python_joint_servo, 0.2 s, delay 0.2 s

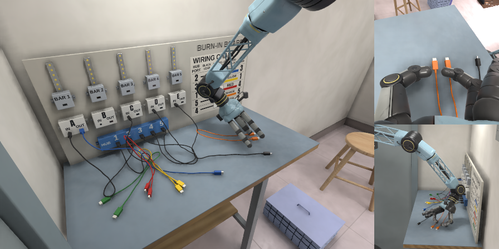R joints 2 93 20 52 121 -76 51, 776 -63 29, -31 -60 -74, -95 28 16, 20, tips 0 -23 158, 30 124 157, 0 20 160, -30 125 157. Torso joints 773. Camera 146 393 505, 83 -22 -51, -27 -96 -3
arm.servo_j([0.032, 1.624, 0.347, 0.906, 2.114, -1.330, 0.893])
arm.gripper.move(0.020)
arm.move_thumb(0.000, -0.023, 0.158)
arm.move_index(0.030, 0.124, 0.157)
arm.move_middle(0.000, 0.020, 0.160)
arm.move_ring(-0.030, 0.125, 0.157)
torso.move(0.773)

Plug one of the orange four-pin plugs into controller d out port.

arm.servo_j([0.035, 1.653, 0.344, 0.882, 2.105, -1.317, 0.889])
arm.move_thumb(0.000, -0.023, 0.159)
arm.move_index(0.030, 0.125, 0.157)
arm.move_middle(0.000, 0.021, 0.160)
